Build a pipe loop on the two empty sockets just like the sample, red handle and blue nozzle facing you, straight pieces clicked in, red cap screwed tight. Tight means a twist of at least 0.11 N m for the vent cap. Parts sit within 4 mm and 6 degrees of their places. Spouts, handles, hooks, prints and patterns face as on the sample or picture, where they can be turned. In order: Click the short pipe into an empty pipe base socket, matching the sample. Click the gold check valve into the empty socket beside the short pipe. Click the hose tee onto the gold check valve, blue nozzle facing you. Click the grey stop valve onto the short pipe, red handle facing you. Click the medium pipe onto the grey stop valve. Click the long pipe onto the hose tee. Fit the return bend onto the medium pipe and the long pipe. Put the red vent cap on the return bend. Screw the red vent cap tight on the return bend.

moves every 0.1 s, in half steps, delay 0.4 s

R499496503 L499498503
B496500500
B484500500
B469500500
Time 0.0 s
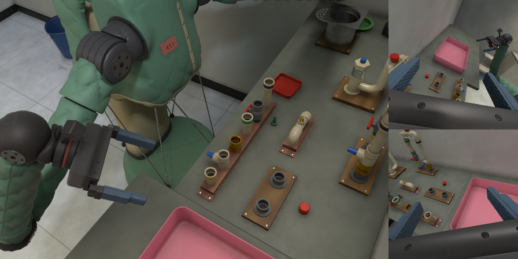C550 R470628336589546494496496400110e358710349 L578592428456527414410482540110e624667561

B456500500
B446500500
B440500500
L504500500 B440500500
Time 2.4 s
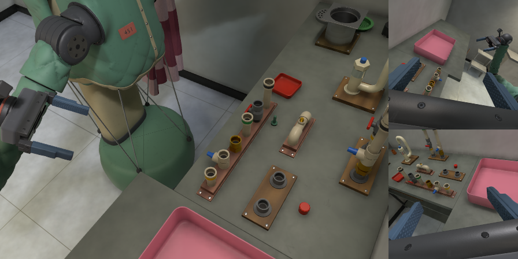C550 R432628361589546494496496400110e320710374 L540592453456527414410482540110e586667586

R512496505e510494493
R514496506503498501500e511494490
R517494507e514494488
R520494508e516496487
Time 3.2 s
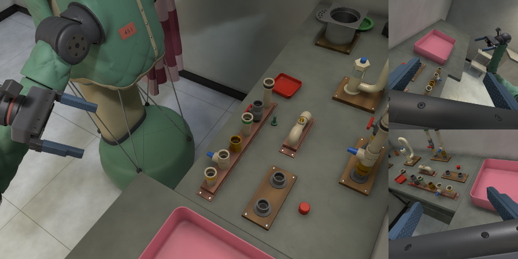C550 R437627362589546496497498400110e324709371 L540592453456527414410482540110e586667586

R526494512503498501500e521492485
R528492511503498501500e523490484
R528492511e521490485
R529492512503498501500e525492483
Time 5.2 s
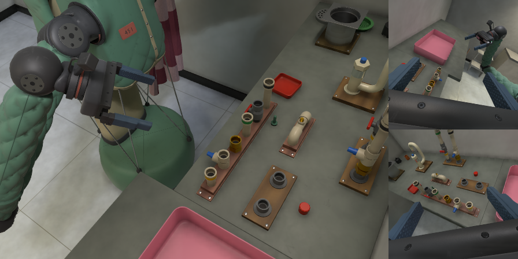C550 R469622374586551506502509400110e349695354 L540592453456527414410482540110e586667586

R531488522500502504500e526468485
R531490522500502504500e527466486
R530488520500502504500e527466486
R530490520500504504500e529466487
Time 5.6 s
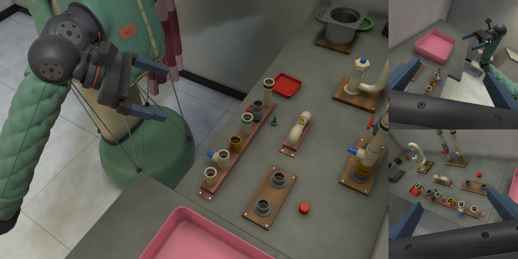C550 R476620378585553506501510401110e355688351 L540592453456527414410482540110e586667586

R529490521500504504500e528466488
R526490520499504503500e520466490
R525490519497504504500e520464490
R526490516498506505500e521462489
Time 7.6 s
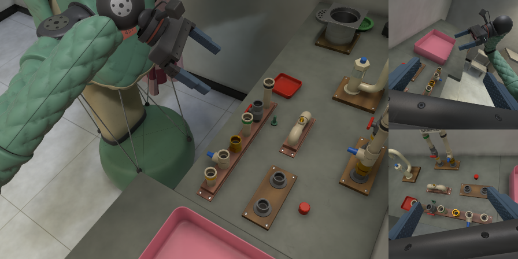C550 R501616388575565485477505403110e368645343 L540592453456527414410482540110e586666586

R503494492496510502500e500466504
R502496490498512501500e498466505
R500496491498512501500e497472504
R499494489498510501500e496472504
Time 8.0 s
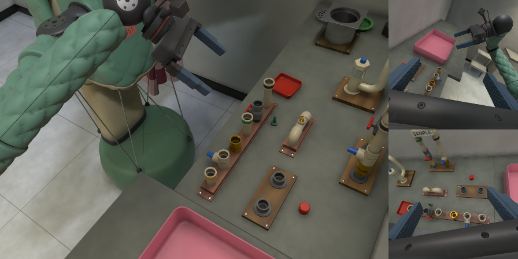C550 R503615387572566479469504405110e366638344 L540592453456527414410482540110e586666586

R499494489498510501500e497476504
R498494487498510501500e496474504
R496496488498510501500e496476504
R495494487498510501500e496478504
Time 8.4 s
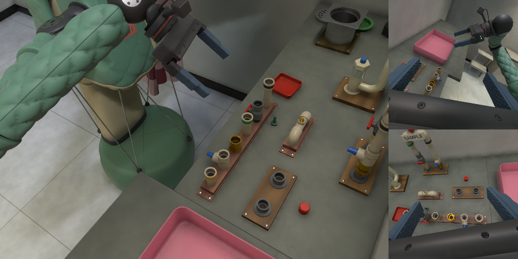C550 R503615384570566473462502408110e364631345 L540592453456527414410482540110e586666586

R495494487499510498500e494480505
R495494487499510498500e494480505
R494494487497510499500e493482504
R494496487498510501500e497482504
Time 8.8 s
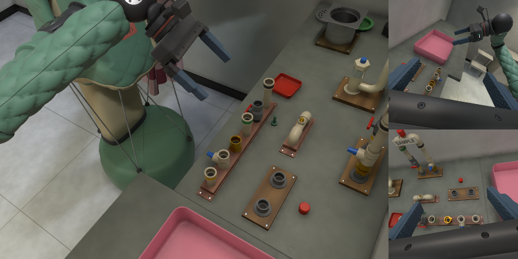C550 R503615381567567467455501410110e362625346 L540592453456527414410482540110e586666586

R494496487500508500500e496484504
R494494487500508500500e497486504
R492494488497508499500e497486504
R493494490497508499500e497486504
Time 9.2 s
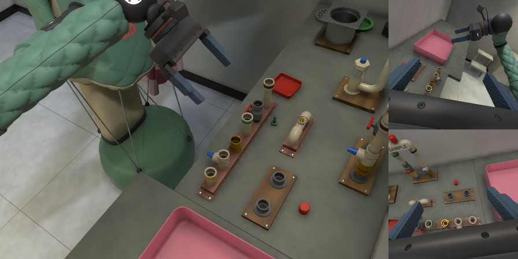C550 R502614377565566462449500414110e359620348 L540592453456527414410482540110e586666586

R493496490499508498500e496486504
R495496491500506500500e499488503
R495494491500506500500e501490502
R494496492500506500500e501492502
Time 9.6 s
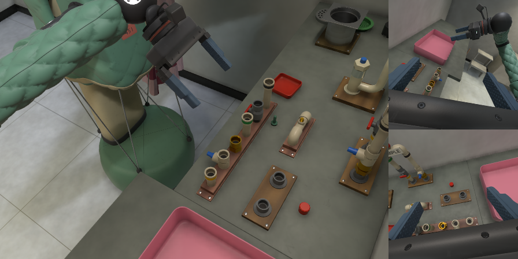C550 R500614374563565458444500417110e357617349 L540592453456527414410482540110e586666586

R495496494e499492503
R495494494499504498500e502490504
R494494496497504499500e503494501
R495496498e503494501
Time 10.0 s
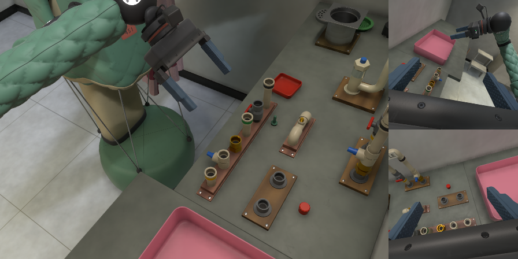C550 R500613372561565455441500419110e355614350 L540592453456527414410482540110e586666586

R496498497500502500500
hold
R497494499500502500500
hold
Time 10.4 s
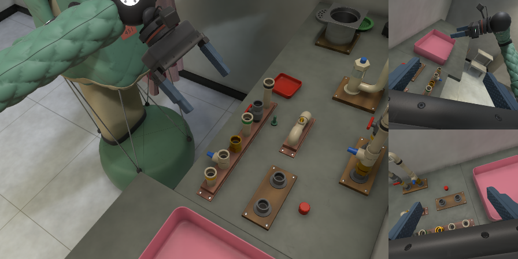C550 R498613370560564453438500421110e353613351 L540592453456527414410482540110e586666586

hold
hold
hold
hold
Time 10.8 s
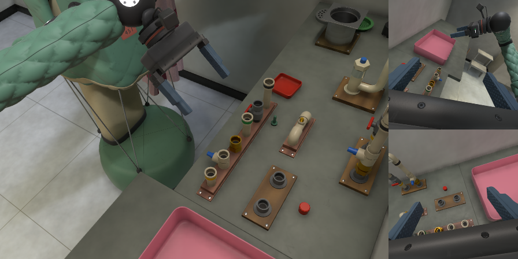C550 R498613369560564452437500422110e353613351 L540592453456527414410482540110e586666586

R498494505
R497494508
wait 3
R499514503500500500460
R499536503500500500460
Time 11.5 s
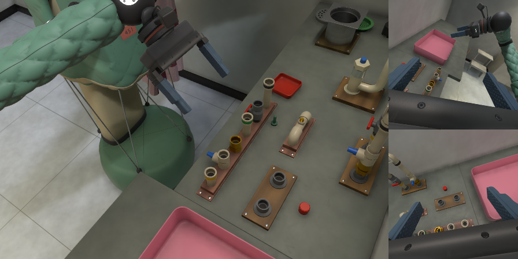C550 R498613369560564452437500422110e353612351 L540592453456527414410482540110e586666586

R499562503500500500460e497522495
R501580502e496522496
R499590503500502500464
R499594503
R499596503
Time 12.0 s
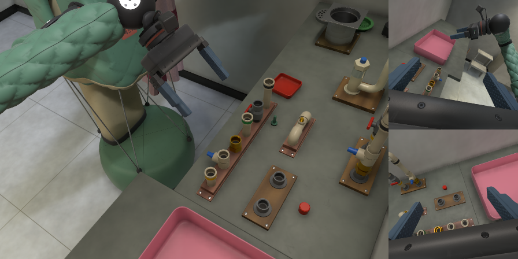C550 R498615369560565452437500422110e352614351 L540592453456527414410482540110e586666586

R499594503
R497592504e499528494
R500582504e504524494
R499560503e506520495
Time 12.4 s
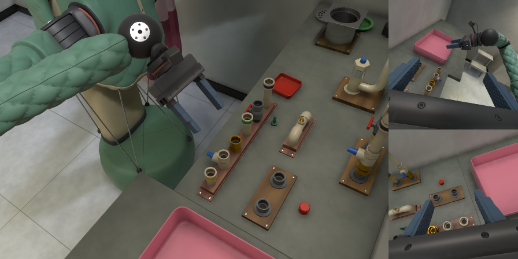C550 R498635369559564452437500423066e350620350 L540592453456527414410482540110e586666586

R499540503e507510496
R499518503e507506496
Re510502497
hold
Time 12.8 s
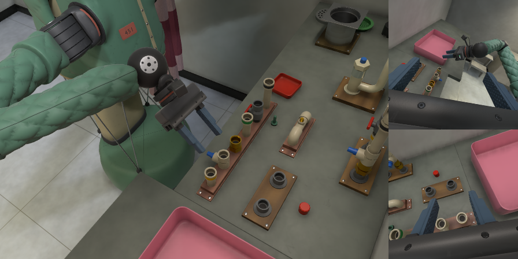C550 R498654369559564452437500423053e349627349 L540592453456527414410482540110e586666586

R499496503
R499500503
R501516502
R502536499
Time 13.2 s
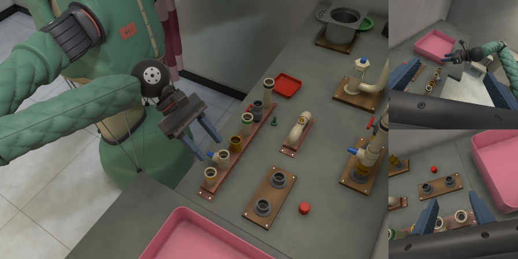C550 R498660369559564452437500423053e349629348 L540592453456527414410482540110e586666586

R505562497
R506580495e514520493
R506586495e519520493
R507580496e521522492
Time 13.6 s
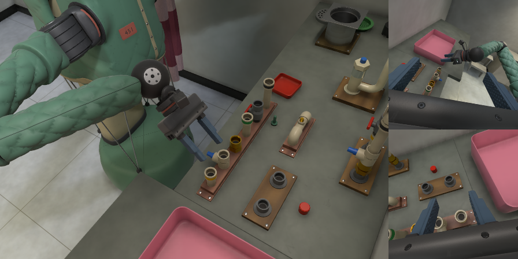C550 R498662369559565452437500423053e349629348 L540592453456527414410482540110e586666586

R504570500e519516493
R503558501
R502542499
R502532499499500498467
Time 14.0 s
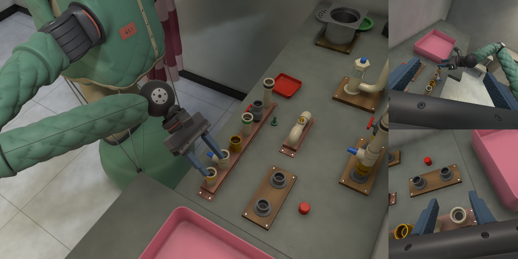C550 R499677368559565452437500423053e350634347 L540592453456527414410482540110e586666586

R501518502
R499506503
hold
hold
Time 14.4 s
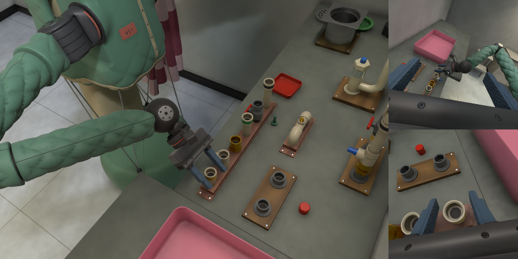C550 R500689367559564452437500423053e352637346 L540592453456527414410482540110e586666586

hold
hold
R499476503
R505452502
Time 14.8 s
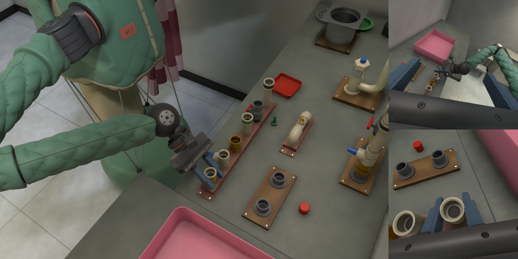C550 R500693367560564451437500423031e352638346 L540592453456527414410482540110e586666586

R535440503500498500500e542470494
R569444503500496500500e578458490
R599460506498494501500e607458486
R613478506498494501500e620464489
R615486505500494500500e620472493
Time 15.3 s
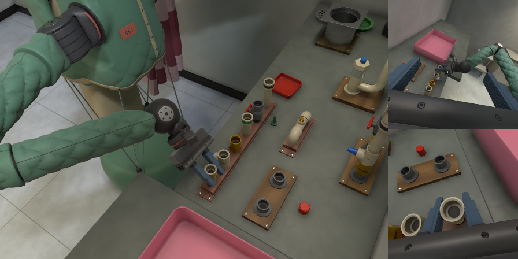C550 R501688367560564452437500423031e352637346 L540592453456527414410482540110e586666586

R612486504499494498500e613480497
R607486504499492498500e609482503
R601492505500492500500e604488506
R570508505e576500504
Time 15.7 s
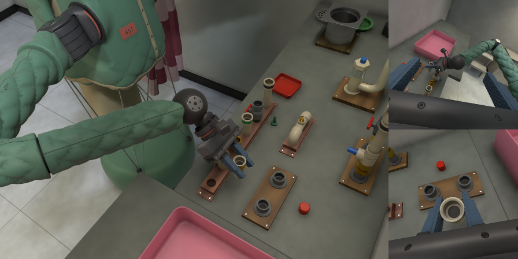C550 R519682367561564453439500420031e370629344 L541592453456527414410481540110e586666586

R531524504e546512502
R505520502499500498500
hold
L497496504
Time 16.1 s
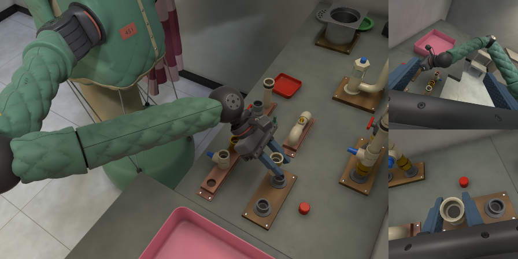C550 R544680367563565457444500417031e391624345 L540592453456527414410482540110e586666586

hold
hold
hold
R500498500
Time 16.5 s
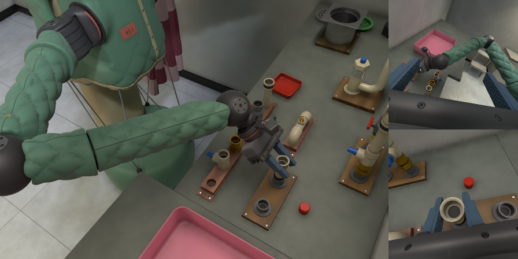C550 R546684368564564457444500417031e396626345 L540592453456527414410482540110e586666586

R499498498
hold
hold
hold
R497502504
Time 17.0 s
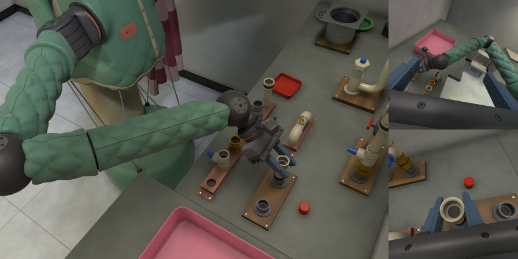C550 R546684367563564457444500417031e396626345 L541592453456527414410482540110e586666586

R496510502
R498516501
R498516501
R498512501498500501500
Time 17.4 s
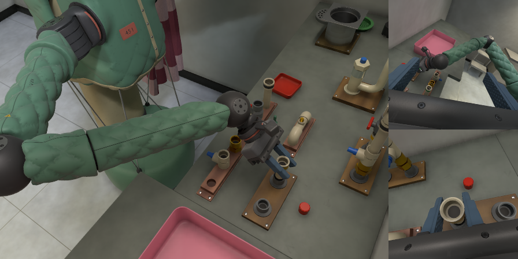C550 R546684367563564457444500417031e396626345 L541592453456527414410482540110e586666586

hold
hold
hold
R498506501
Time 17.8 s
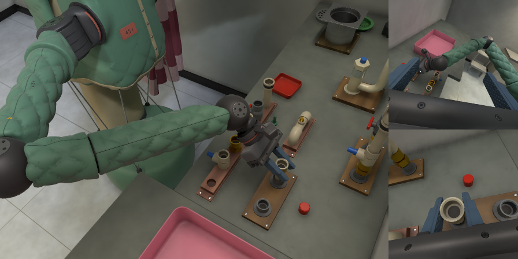C550 R546688367564564457444500417031e396628344 L541592453456527414410482540110e586666586

R498518501
R500524500e518510500
R500528500e518510500
R500534500e518514500
R499536498e515520499
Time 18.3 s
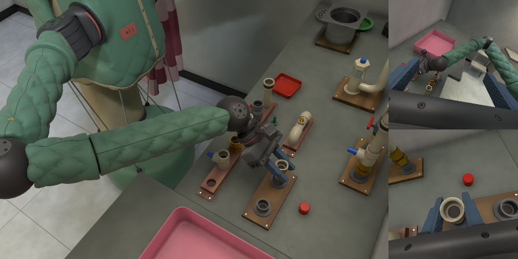C550 R546689367564564457444500417031e396628344 L541592454456527414410482540110e586666586

R499538498e515520499
hold
hold
hold
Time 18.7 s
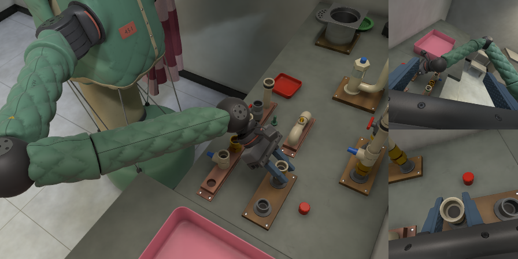C550 R546689367564564456444499417031e397628344 L540592454456527414410482540110e586666586

R500524500
R498510501
R498500501
R498494501
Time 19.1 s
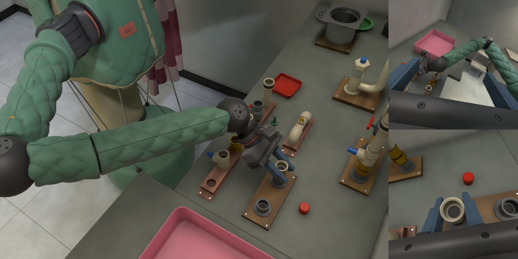C550 R546689367564564456444499417031e397629344 L540592454456527414410482540110e586667586

hold
R499492503500500500521
R499494503
hold
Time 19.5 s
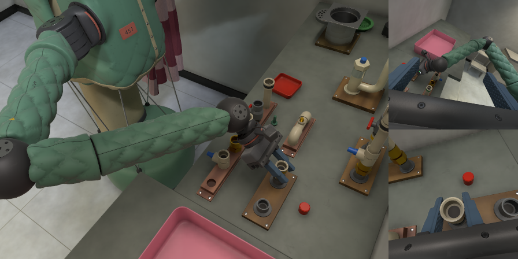C550 R546689367563564457444499417031e397629344 L541592453456527414410481540110e586666586

hold
hold
hold
R498498501
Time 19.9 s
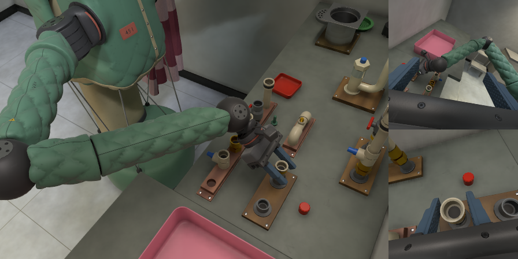C550 R546689367564564456444499417052e397629344 L541592453456527414410482540110e586666586

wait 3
R491480509e503492501
R479458517e495482503
R467432528e481474503
R455418536e476468505
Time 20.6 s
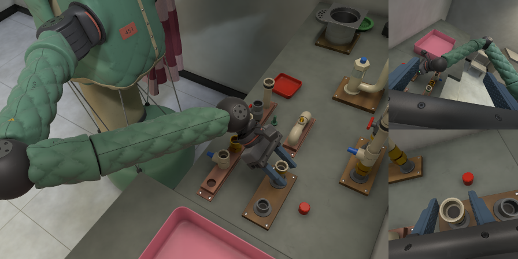C550 R546689367563564457444499417052e396629344 L541592453456527414410482540110e586666586

R446416548
R441428557
R433450567e475482504
R428474574e476490501
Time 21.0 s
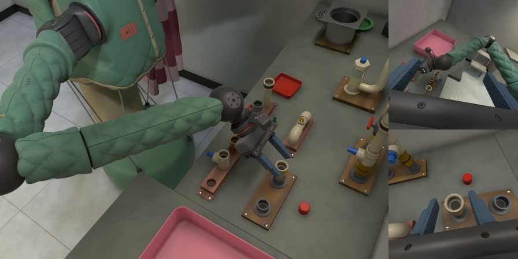C550 R541680371564564457444499417052e393625345 L540592453456527414410482540110e586666586

R426506575503500501500e482502500
R430532574e492514497
R447558556e507524496
R471570535e520534495
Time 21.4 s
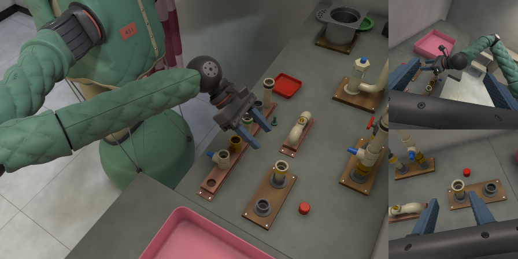C550 R528667383564564457444499417052e385619345 L540592453456527414410482540110e586666586

R491564513e522530495
R502548504
R504524500
hold
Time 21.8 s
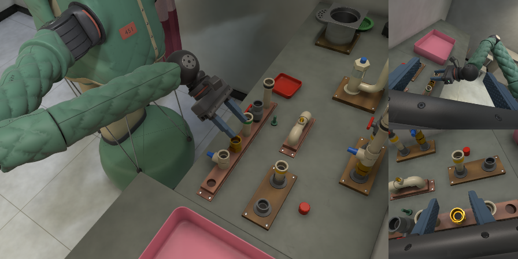C550 R516675396563564457444500417052e381621345 L540592454456527414410482540110e586666586

R498496501
hold
R500500500
R507512496
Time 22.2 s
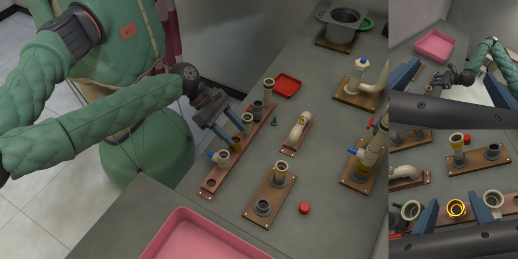C550 R516684396563565457444500417052e383626344 L541592453456527414410482540110e586666586

R513526494
R514538493
R511542495e524516499
R505540497
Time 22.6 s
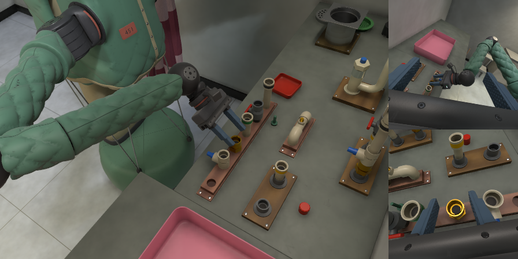C550 R516684396563565457444500417052e383626344 L540592453456527414410482540110e586666586

R503532501500500500468
R499516503
R499506503
hold
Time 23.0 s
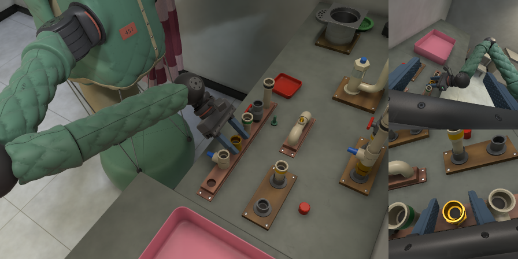C550 R519692394563565457444500417052e386629344 L541592453456527414410482540110e586666586

hold
hold
hold
hold
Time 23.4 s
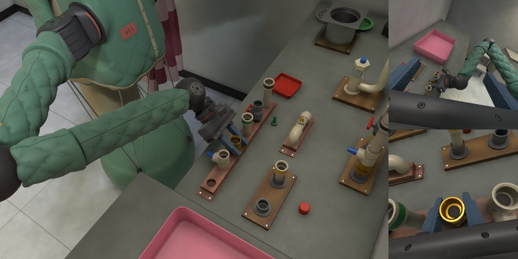C550 R519696394563565457444500417032e387631343 L540592453456527414410482540110e586666586

R499480503
R500456500
R504430485e489474505
R509422464e481466507
R518442437
R524470414
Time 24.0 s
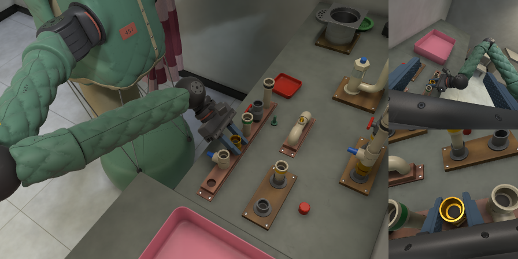C550 R519694394563565457444500417032e387631343 L541592453456527414410482540110e586666586

R529490398e477512498
R530496395e484508499
R528498401497498499500e493508499
R527498403e499510498
